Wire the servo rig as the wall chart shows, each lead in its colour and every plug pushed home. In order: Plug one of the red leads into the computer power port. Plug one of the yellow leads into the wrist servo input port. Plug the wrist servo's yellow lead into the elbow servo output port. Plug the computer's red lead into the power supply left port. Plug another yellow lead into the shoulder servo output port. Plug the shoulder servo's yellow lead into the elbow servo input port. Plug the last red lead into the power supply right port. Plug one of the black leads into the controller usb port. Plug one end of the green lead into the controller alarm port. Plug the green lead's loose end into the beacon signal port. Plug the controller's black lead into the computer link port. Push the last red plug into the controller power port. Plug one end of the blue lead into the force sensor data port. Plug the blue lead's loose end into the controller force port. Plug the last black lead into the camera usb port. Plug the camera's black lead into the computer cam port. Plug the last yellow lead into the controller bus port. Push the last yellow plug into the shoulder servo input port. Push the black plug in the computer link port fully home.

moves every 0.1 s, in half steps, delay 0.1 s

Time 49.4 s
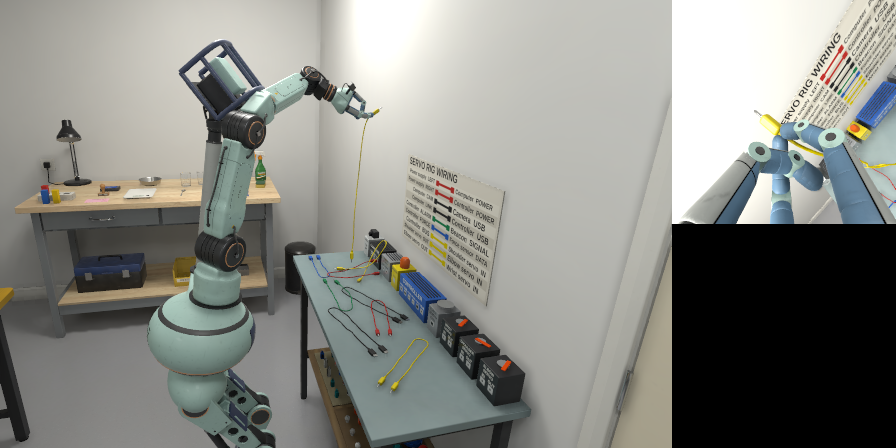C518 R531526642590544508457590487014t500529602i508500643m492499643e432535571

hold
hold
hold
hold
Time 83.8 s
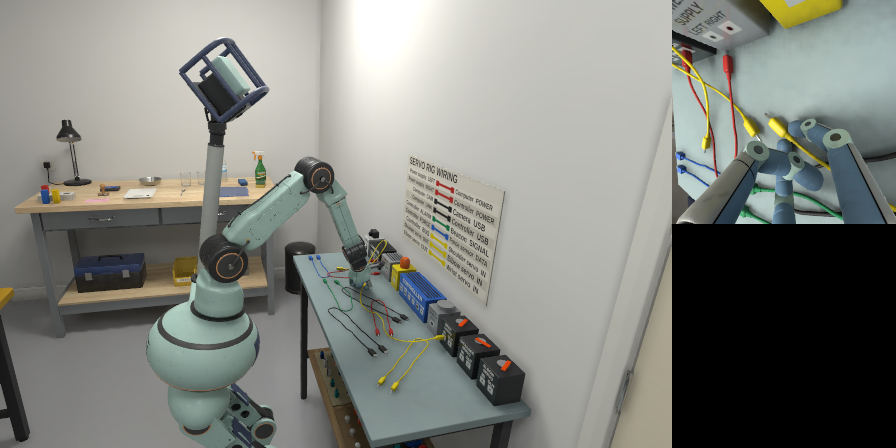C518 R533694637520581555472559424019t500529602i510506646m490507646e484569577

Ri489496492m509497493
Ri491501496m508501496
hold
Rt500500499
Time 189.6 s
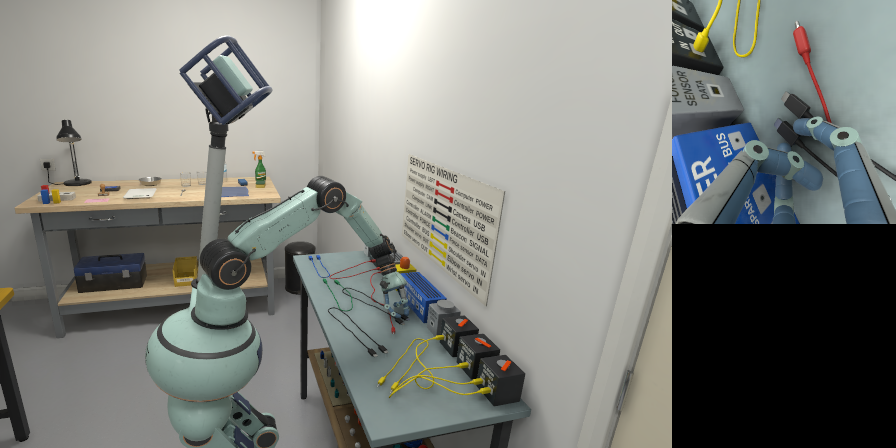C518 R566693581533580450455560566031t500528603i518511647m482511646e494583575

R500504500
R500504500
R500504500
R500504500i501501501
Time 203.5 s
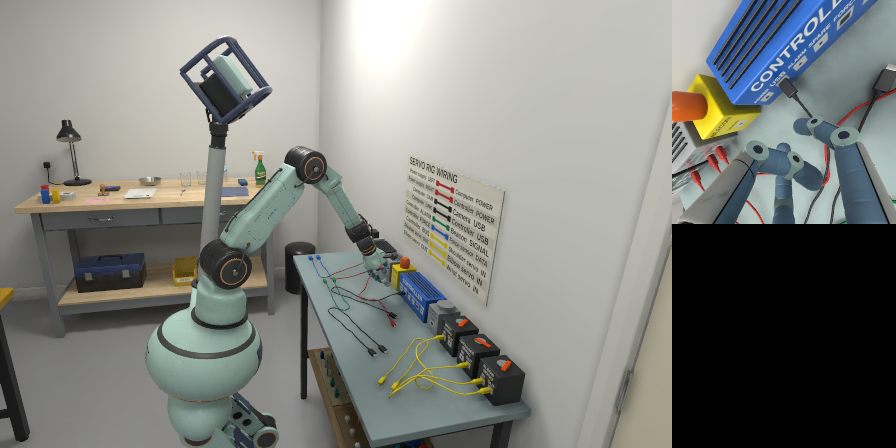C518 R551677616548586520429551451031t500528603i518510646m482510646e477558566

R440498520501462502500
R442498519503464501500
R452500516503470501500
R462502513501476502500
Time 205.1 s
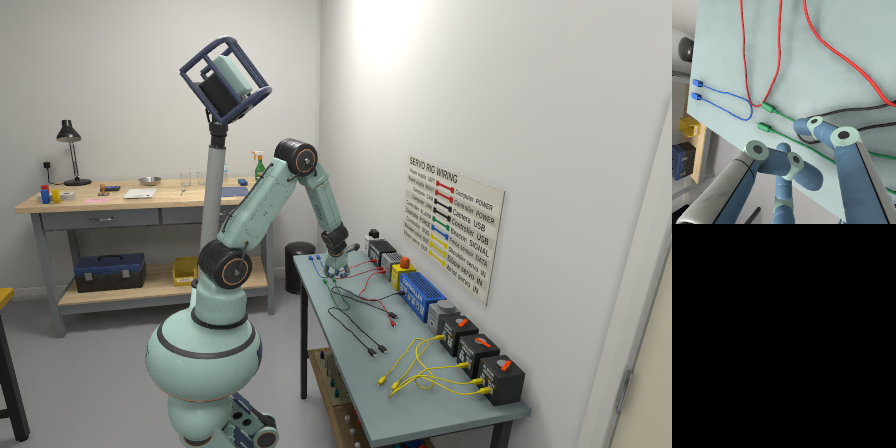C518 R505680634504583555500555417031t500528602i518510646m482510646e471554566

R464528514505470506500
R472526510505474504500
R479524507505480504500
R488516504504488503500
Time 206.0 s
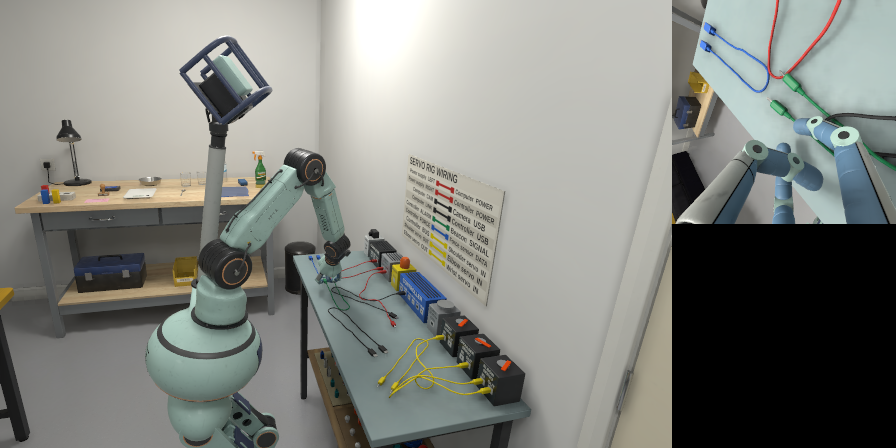C518 R495688638484580558521560423031t500528602i518510646m482510646e477561571

hold
Rm503499500
hold
hold
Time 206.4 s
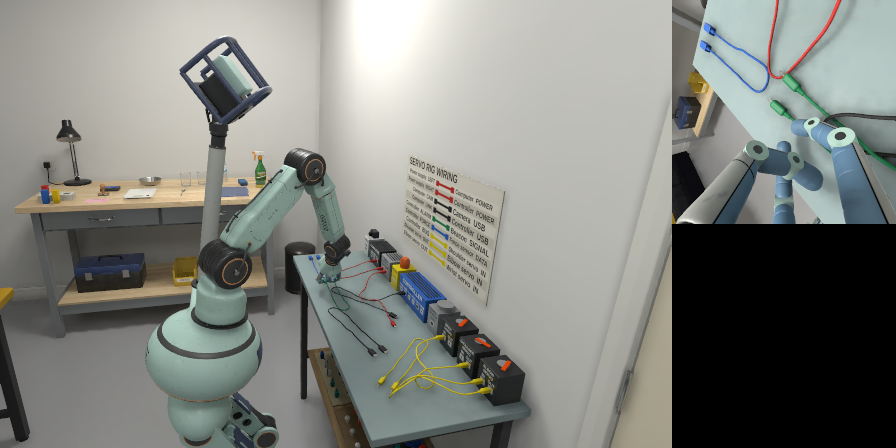C518 R495688638484580558521560423027t500528602i515509646m485509646e477561571

hold
hold
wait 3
R500502522498498501500
R502504542498496501500
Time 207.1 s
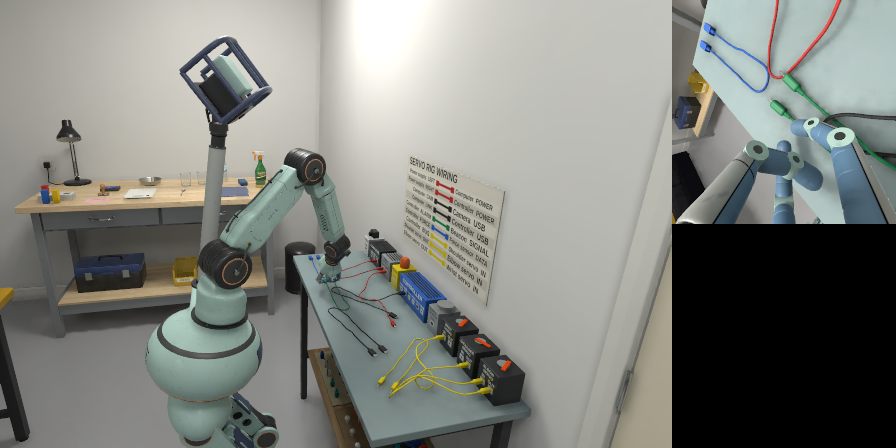C518 R495688638484580558521560423026t500528602i515509646m485509646e477561571

R502514538
R502522521
R502522508
R501518502
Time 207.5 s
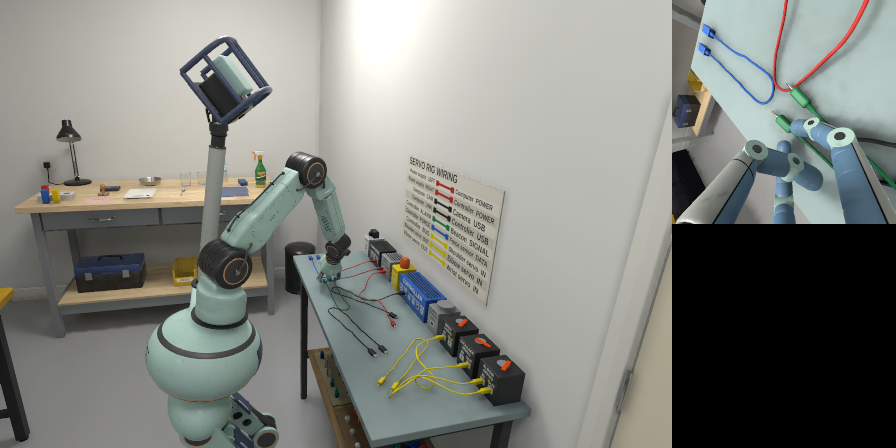C518 R495691645483581557522559423026t500528602i515508646m485509646e478565576

hold
hold
hold
R500502500
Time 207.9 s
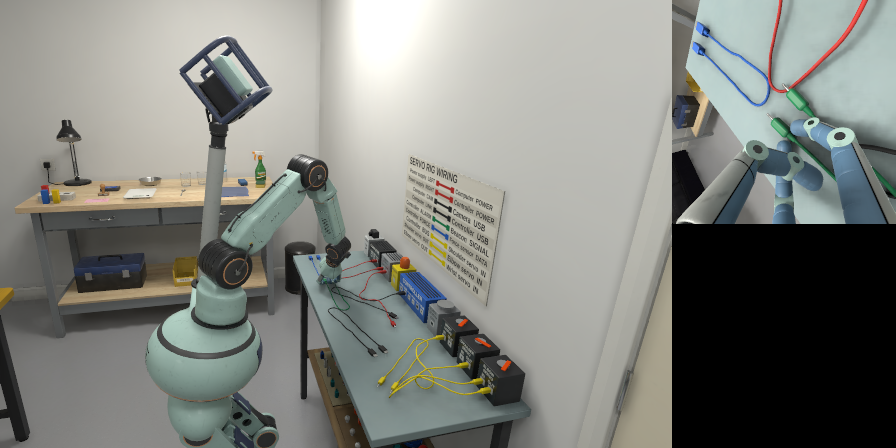C518 R495693645483580557522559423026t500528602i515508646m485509646e479567577

R500504500
R500504500
R500506500
R500506500i499501501m500500501
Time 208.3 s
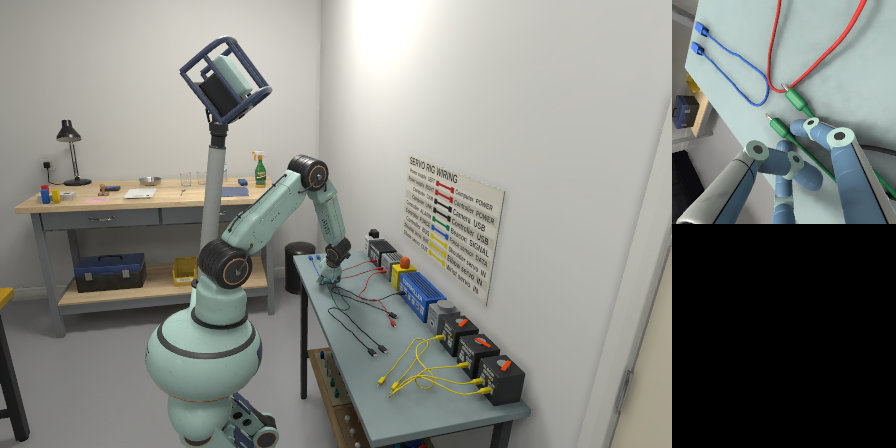C518 R495694645483580557522559423026t500528603i515508646m485508646e479567577

R500506500m500502502
Ri500504502m500503502
Ri500506502m499505502
Ri501508502m499508502
Ri502509502m498509502
hold
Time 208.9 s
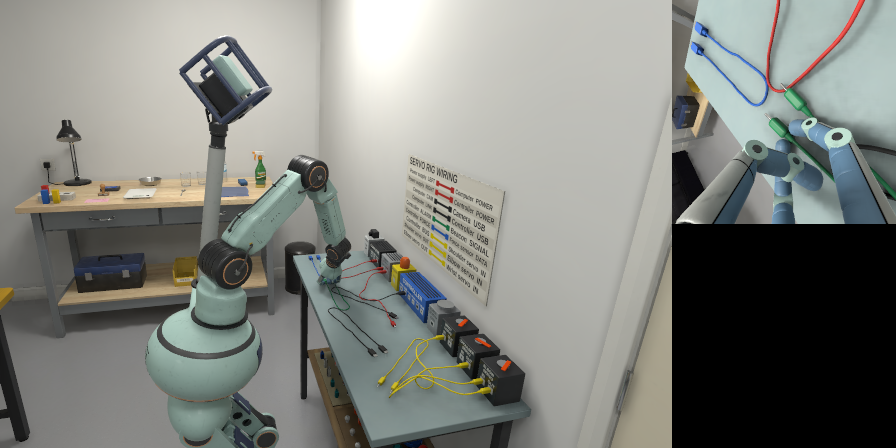C518 R495694645483580557522560423024t500528602i514507647m486507647e479567577

Ri483491491m517491491
Ri483490490m517490490
hold
Ri489497494m511498494
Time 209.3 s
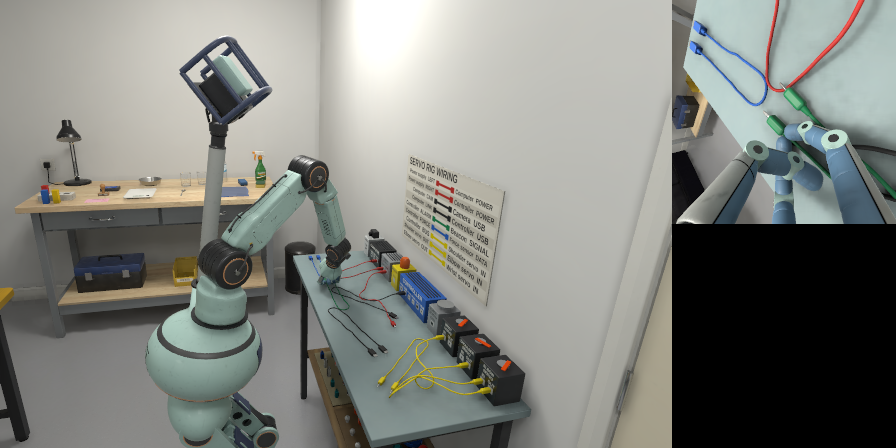C518 R495695645483580557522559423014t500528602i508503643m492502644e480568578

Ri490501495m510501495
Rt500500498
Ri490500495
hold
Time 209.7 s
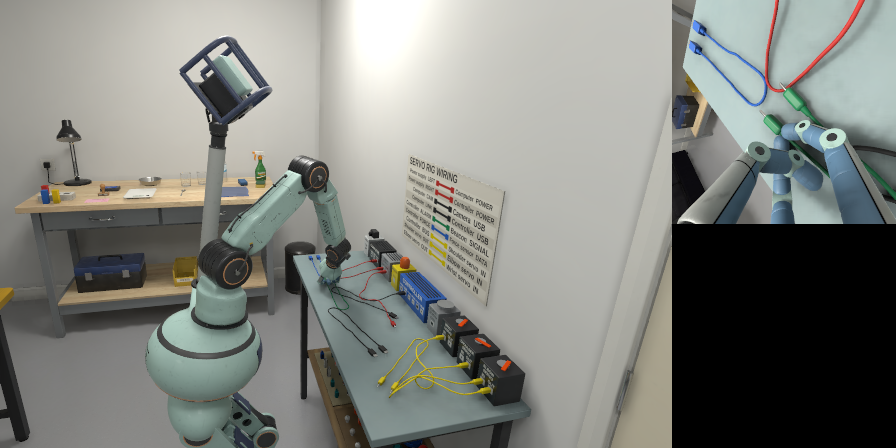C518 R495695645483580557522559423014t500528602i508502643m492502643e480568578

Rm510499495
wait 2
Rt500500502i484493488m516494488
Rm517493488
Rm516495489
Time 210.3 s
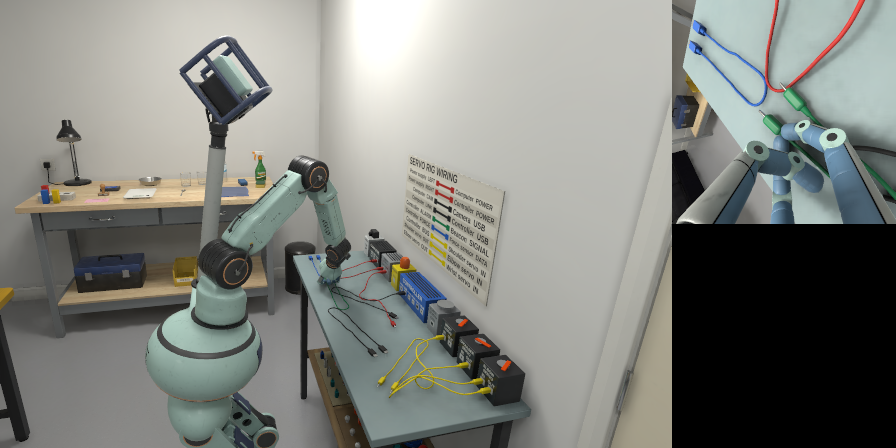C518 R495695645483580557522559423013t500528602i508500642m492500642e480568578

Ri484498491m516498491
Rt500500498
hold
hold
hold
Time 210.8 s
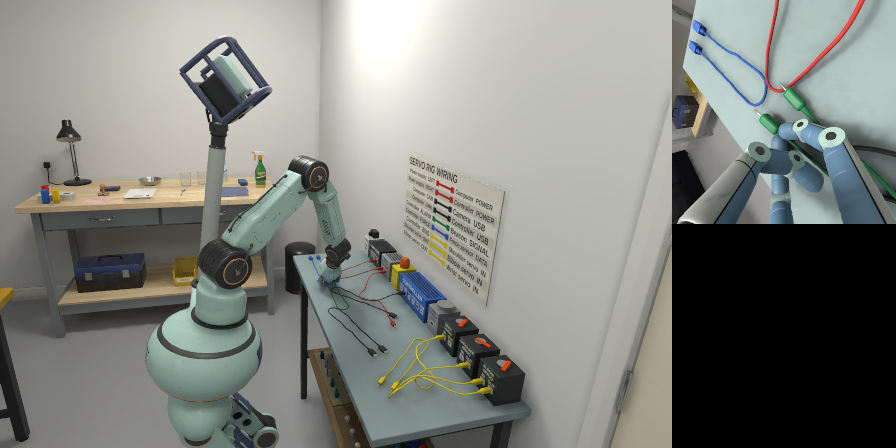C518 R495695645483580557522559423014t500528601i508498641m492498641e480568578

hold
hold
hold
hold
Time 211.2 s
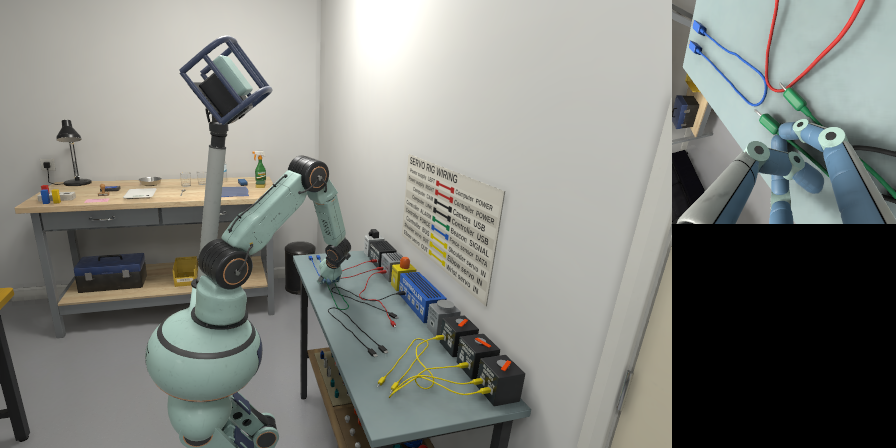C518 R495695645483580557522559423014t500528600i508498641m492498641e480568578

hold
R507472492503504501500
R516444483504510503500
R528430467505516504500
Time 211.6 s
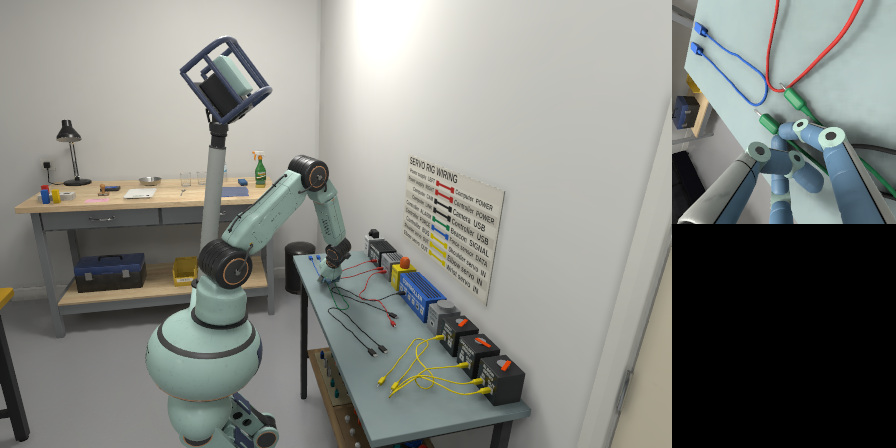C518 R496693645483580558521560423014t500528601i508498641m492498641e479566576

R539424455507522505500
R543420453511524503500
R538418455511524503500
R531412464513522502500
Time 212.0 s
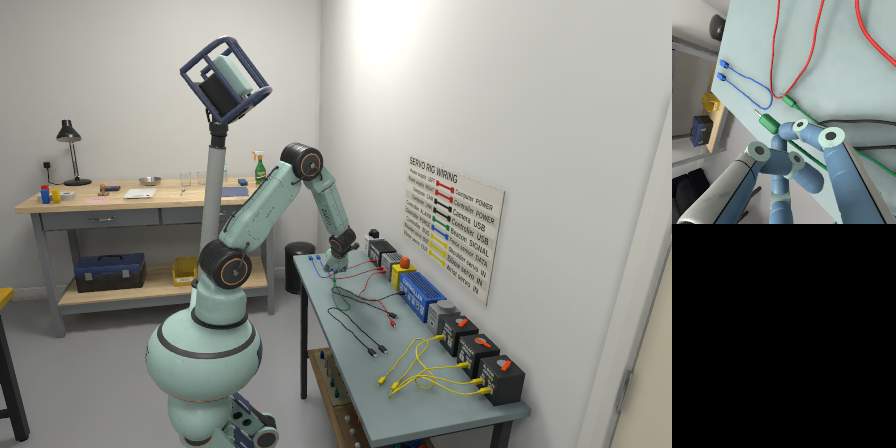C518 R504676636491576564507565424014t500528600i508498641m492498641e474555564

R524406472515520499500
R515404481517516498500
R511400487517512498500
R507400492517510498500
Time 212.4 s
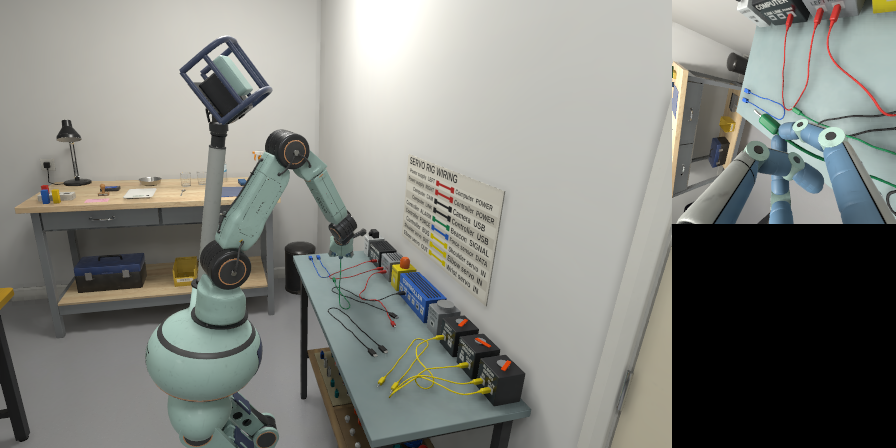C518 R509655630501568573496573432014t500528601i508498641m492498641e464544552

R503398496518510495500
R499400498520508494500
R500396500521506493500
R500398500520504494500
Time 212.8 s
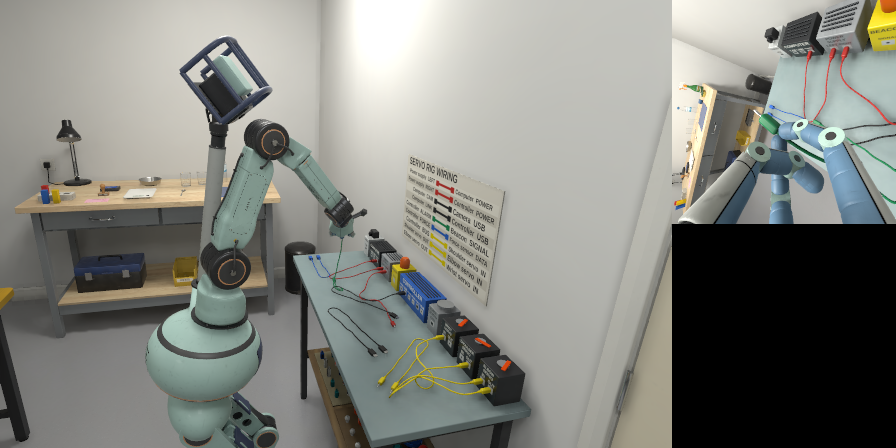C518 R510632629510557581494582443014t500528600i508498641m492498641e451537542

R498400501520504494500
R499400503521504493500
R499398503521504493500
R500398500520504492500
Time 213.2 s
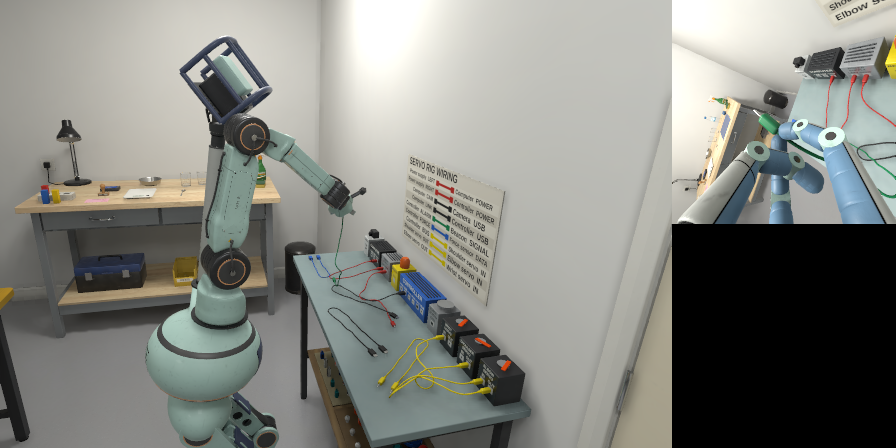C518 R510609629515544589497590456014t500528600i508498641m492498641e439533535

R498398501520502492500
R498400501521500493500
R500402500521502493500
R506412495519504492500
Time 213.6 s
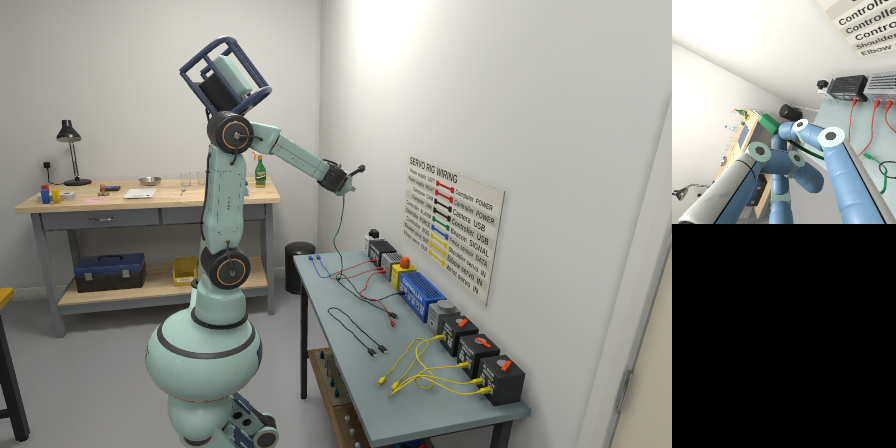C518 R510586629519528594502596471014t500528601i508498641m492498641e430532530

R512424489515506494500
R521448480512510496500
R528472472505514497500
R528488472502514499500
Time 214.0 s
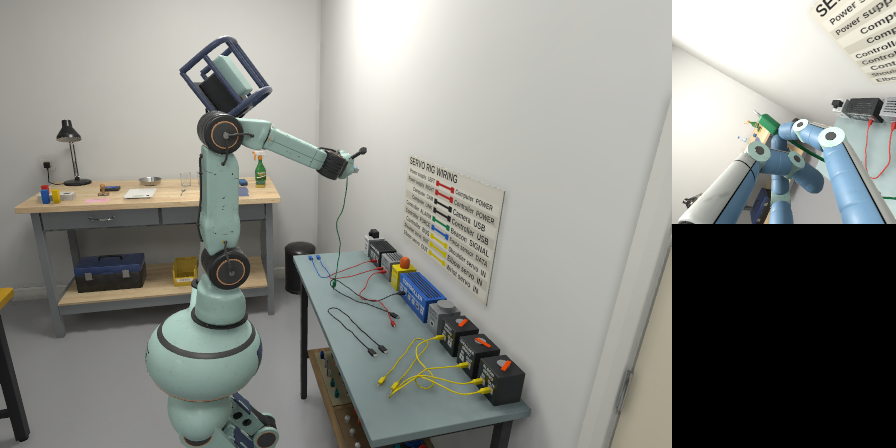C518 R513569627525517595505598481014t500528600i508498641m492498641e425532527

R525496474502512499500
R525500475502512499500
R525500475500512500500
R524500476500512500500
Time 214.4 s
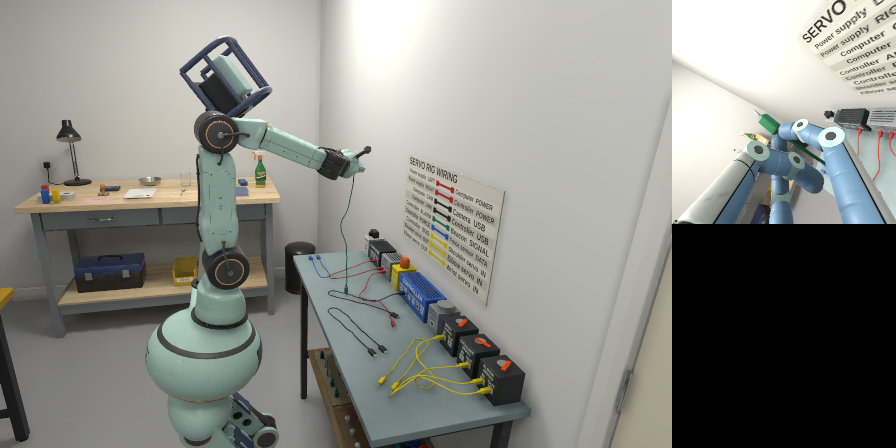C518 R519567621534515593504598482013t500528601i508498641m492498641e423532527

R524500476500512500500
R524500476500512500500
R523500479500512500500
R521502480500512500500
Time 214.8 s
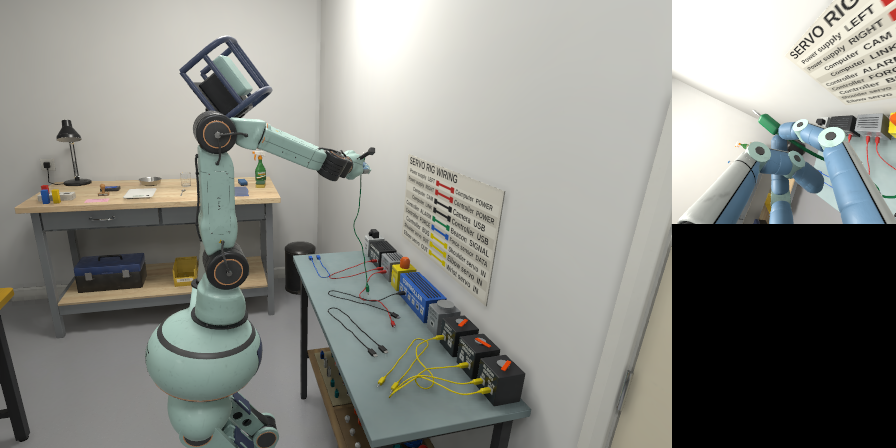C518 R525567615542515589502598482014t500528600i508498641m493498641e422532527

R518500482500510500500
R510500488
R503500496
hold
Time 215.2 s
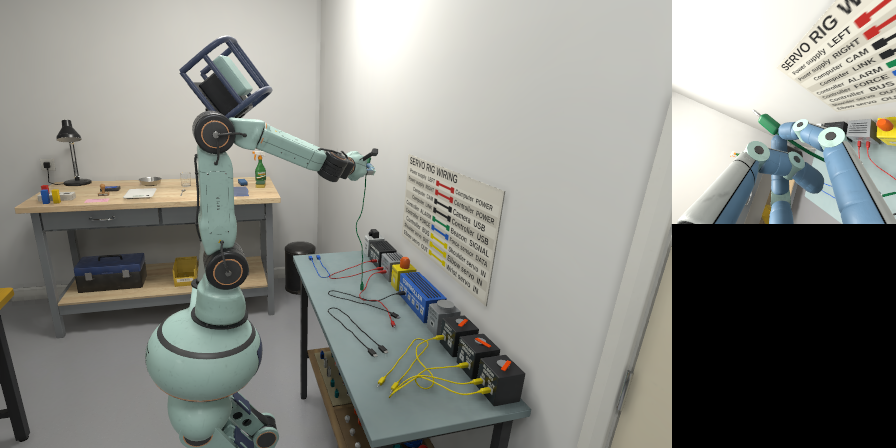C518 R528567611548515587501598482014t500528600i508498641m493498641e421532527

hold
hold
hold
hold
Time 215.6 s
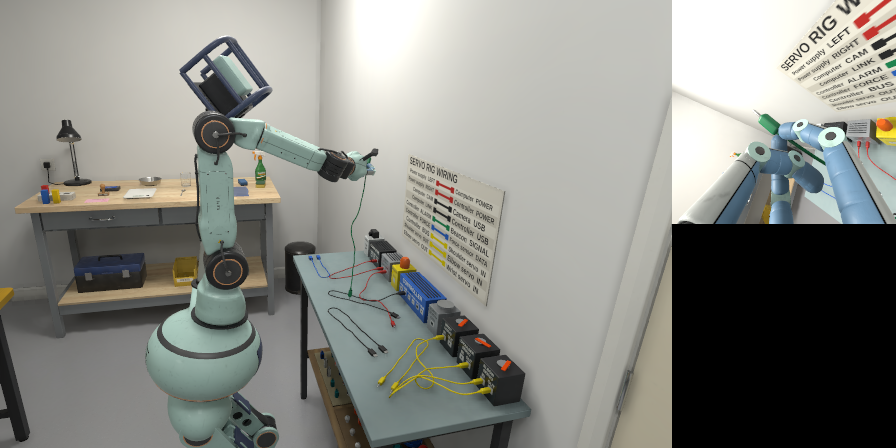C518 R528567611548515586501598482013t500528601i508498641m493498641e421532527

hold
hold
hold
hold
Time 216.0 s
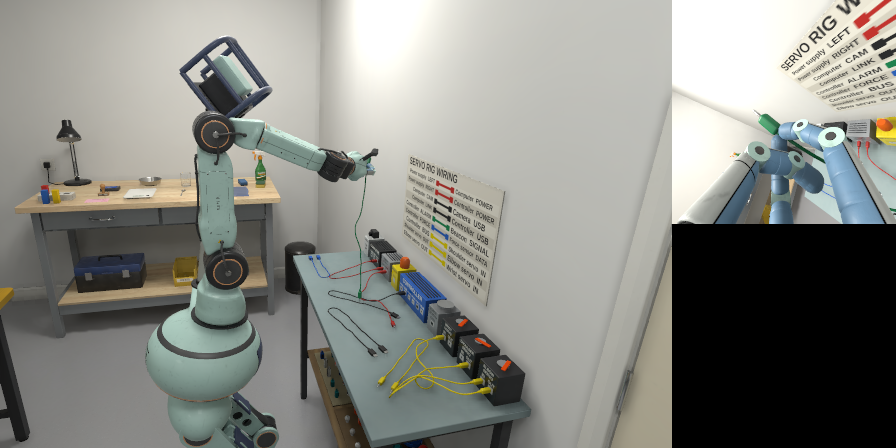C518 R528567611548515586501598482014t500528600i508498641m493498641e421532527

hold
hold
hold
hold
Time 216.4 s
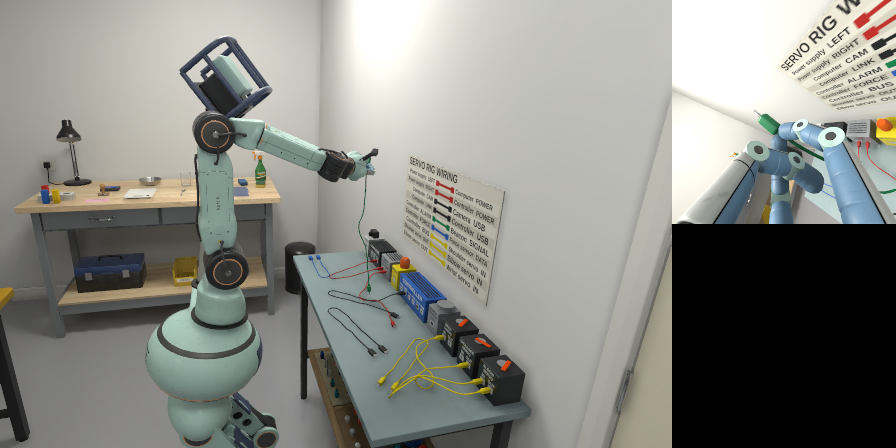C518 R528567611548515586501598482013t500528601i508498641m493498641e421532527

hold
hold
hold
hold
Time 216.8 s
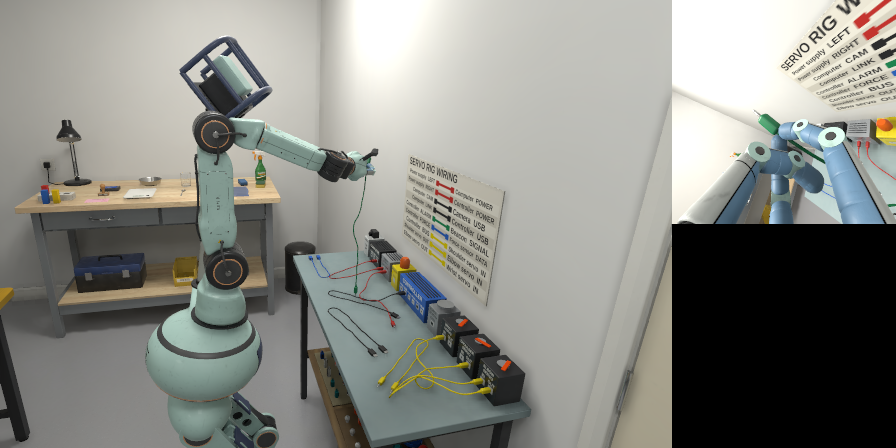C518 R528567611548515586501598482014t500528600i508498641m493498641e421532527

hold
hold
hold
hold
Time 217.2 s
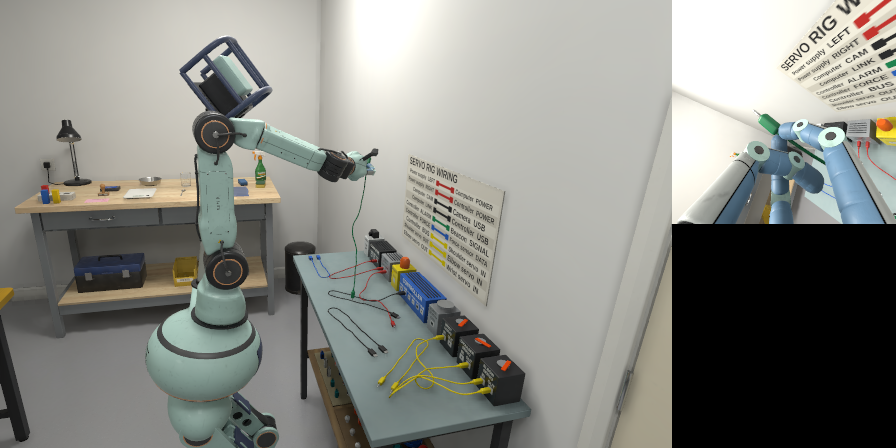C518 R528567611548515586501598482014t500528600i508498641m493498641e421532527

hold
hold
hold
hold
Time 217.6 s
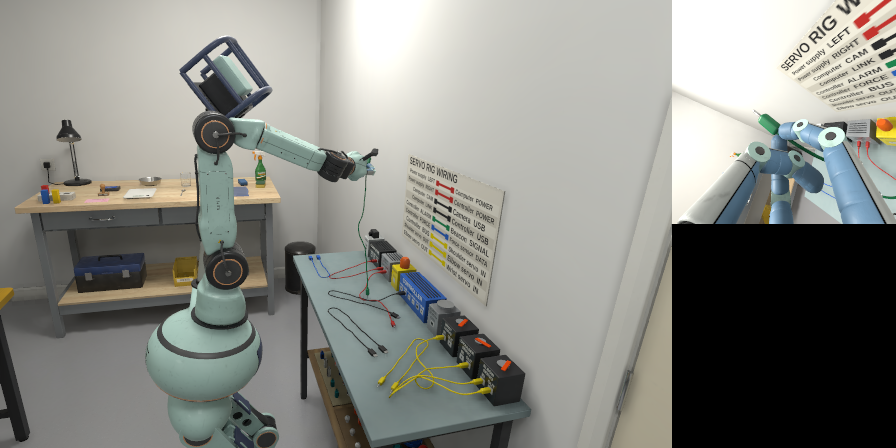C518 R528567611548515586501598482013t500528601i508498641m493498641e421532527

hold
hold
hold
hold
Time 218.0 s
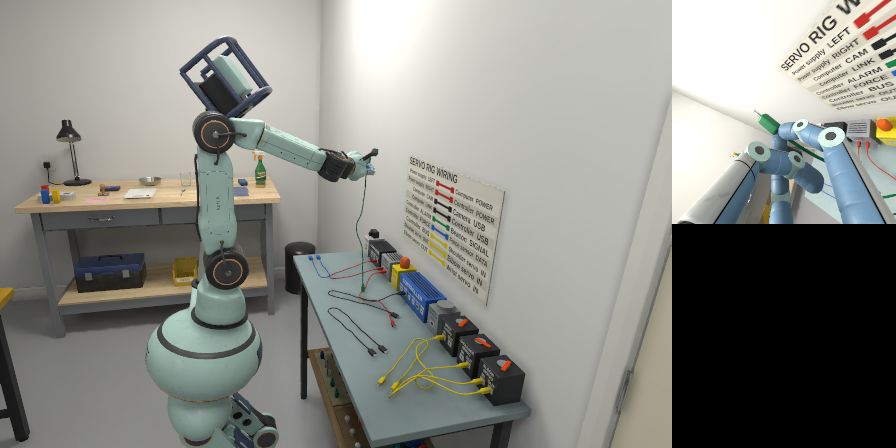C518 R528567611548515586501598482014t500528600i508498641m493498641e421532527

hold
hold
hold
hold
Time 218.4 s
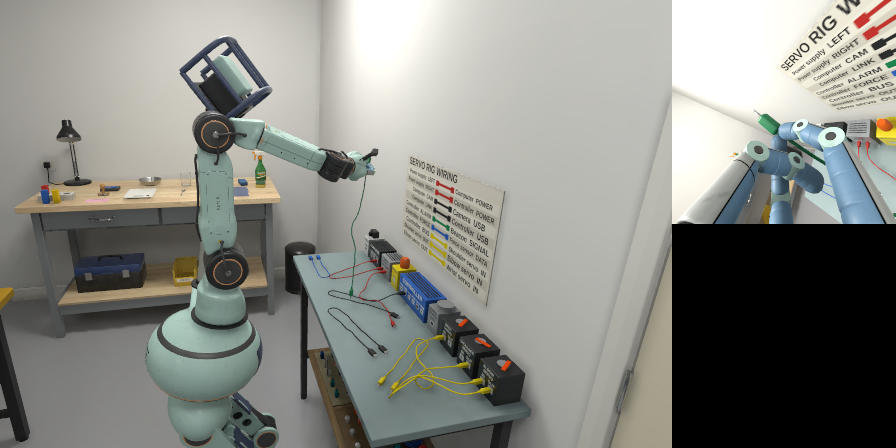C518 R528567611548515586501598482013t500528601i508498641m493498641e421532527

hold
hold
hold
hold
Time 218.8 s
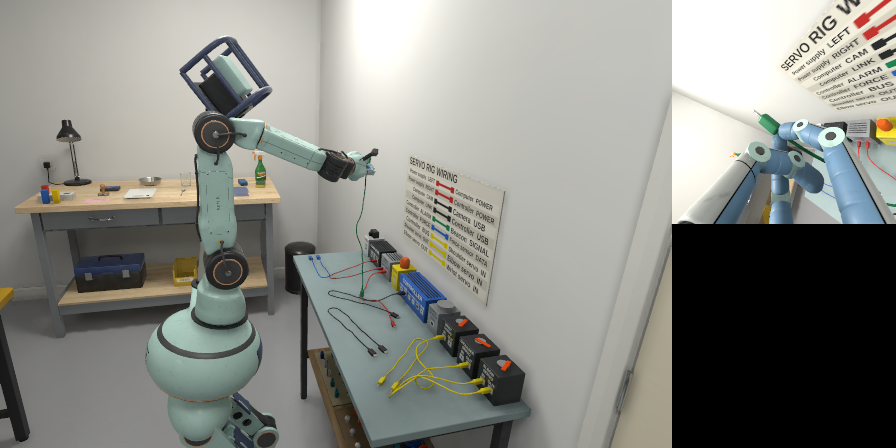C518 R528567611548515586501598482013t500528600i508498641m493498641e421532527

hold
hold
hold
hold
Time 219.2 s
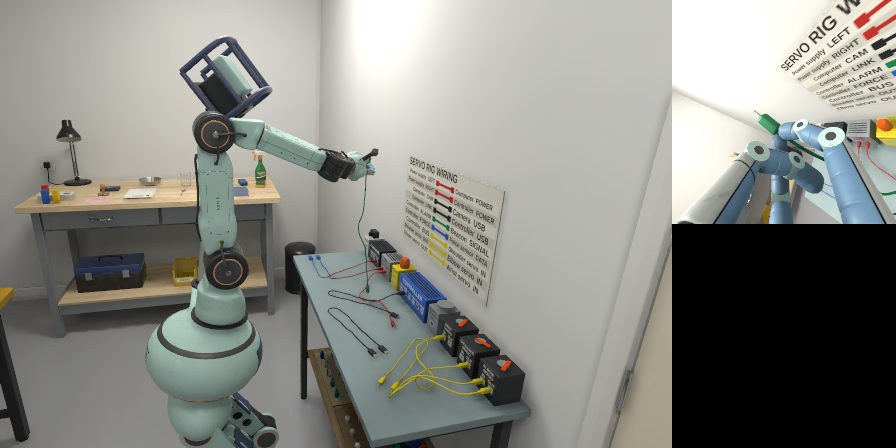C518 R528567611548515586501598482014t500528600i508498641m493498641e421532527

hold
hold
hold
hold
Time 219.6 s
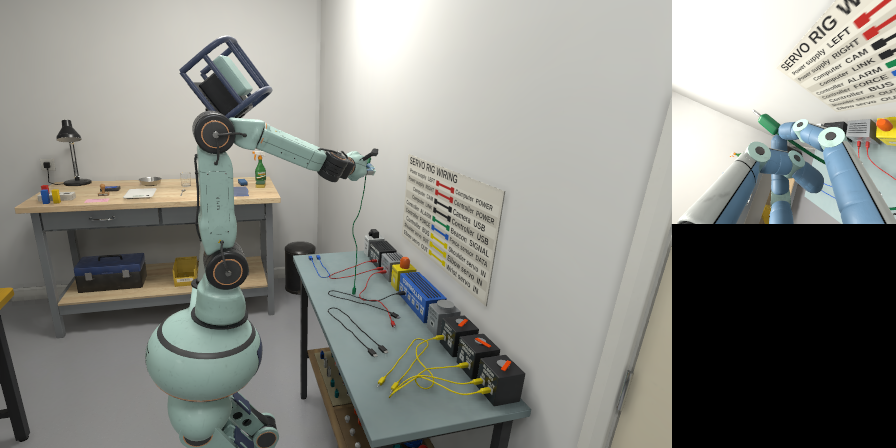C518 R528567611548515586501598482013t500528601i508498641m493498641e421532527

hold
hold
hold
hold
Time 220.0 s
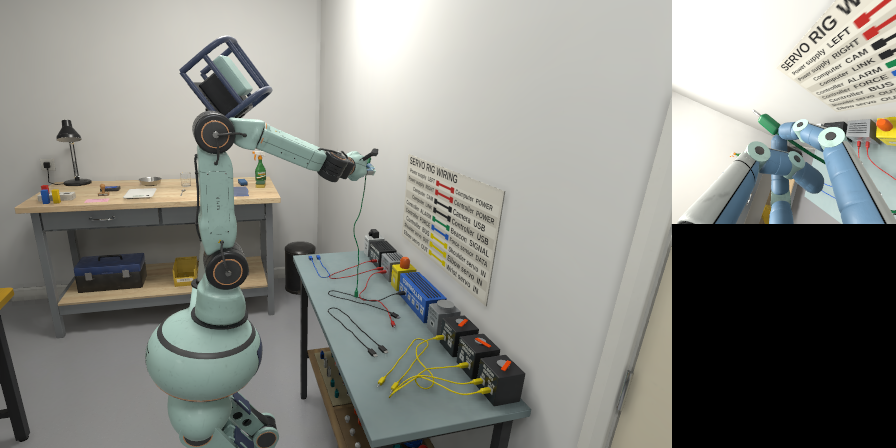C518 R528567611548515586501598482014t500528600i508498641m493498641e421532527

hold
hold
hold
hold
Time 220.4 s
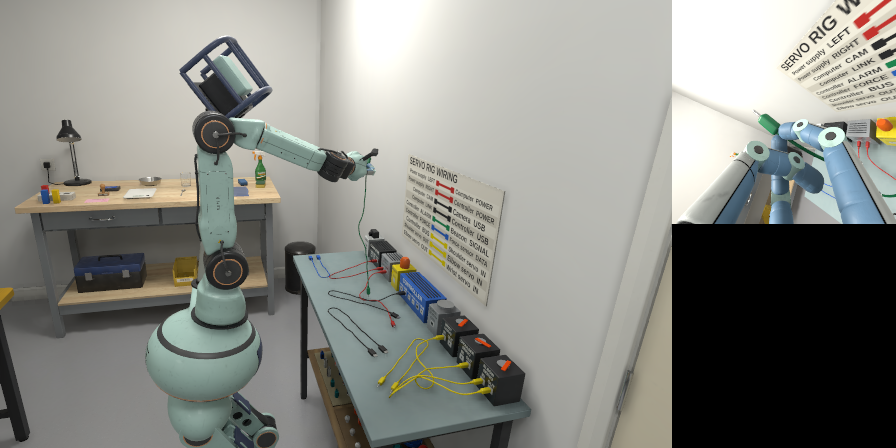C518 R528567611548515586501598482013t500528601i508498641m493498641e421532527

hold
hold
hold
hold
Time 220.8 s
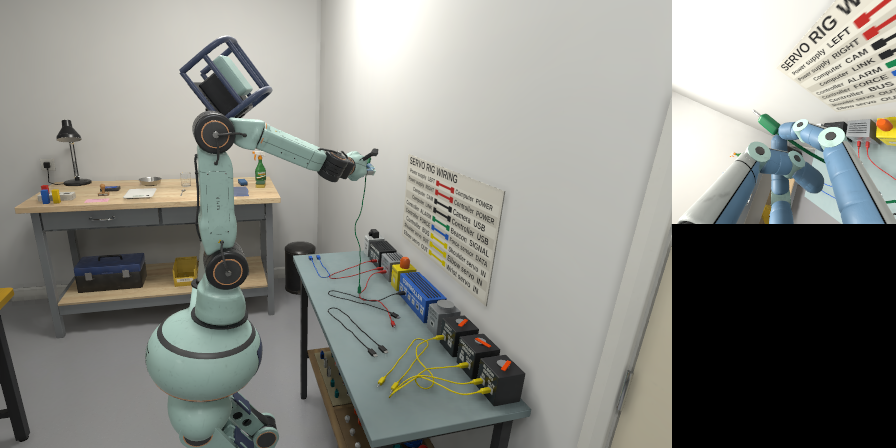C518 R528567611548515586501598482013t500528600i508498641m493498641e421532527

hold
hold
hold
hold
